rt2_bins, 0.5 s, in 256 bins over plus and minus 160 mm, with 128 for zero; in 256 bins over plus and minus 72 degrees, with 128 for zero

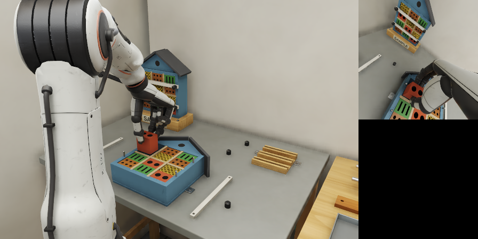R 469 378 946, -12 0 -99, 98 19 -12, 35, tips 21 36 177, 34 92 178, 9 93 178, -14 61 79, -31 60 72. Base. Camera -73 -354 1384, 63 67 -39, 73 -69 -2

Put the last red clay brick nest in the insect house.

0 128 128 118 128 128 128 216 128 128 128 128 128 128 128 128 128 128 128 128 128 128 128 128 128 128
